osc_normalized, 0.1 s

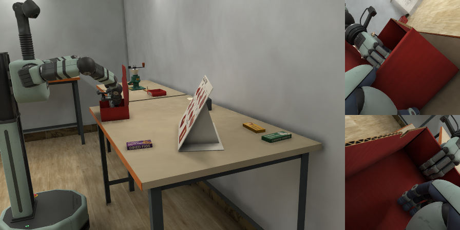R 491 -33 15, 0 1 -100, 1 100 1, 48, tips 17 9 105, 18 70 105, 4 70 105, -11 71 102. L 494 135 19, 0 -22 -98, 1 98 -22, 13, tips 12 -26 104, 18 -51 104, 4 -53 104, -10 -53 102. Base. Camera 279 -1932 470, 29 93 -25, 95 -31 -5

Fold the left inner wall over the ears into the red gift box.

[0.050, 0.000, 0.000, 0.000, 0.000, 0.000, -0.05, 0.000, 0.000, 0.000, 0.000, 0.000, 0.000, 0.000, 0.000, 0.000, 0.000, 0.000, 0.000, 0.049, 0.000, 0.000, 0.000, 0.000, 0.000, 0.77, 0.000, 0.000, 0.000, 0.000, 0.000, 0.000, 0.000, 0.000, 0.000, 0.000, 0.000, 0.000, 0.000, 0.000, 0.000]
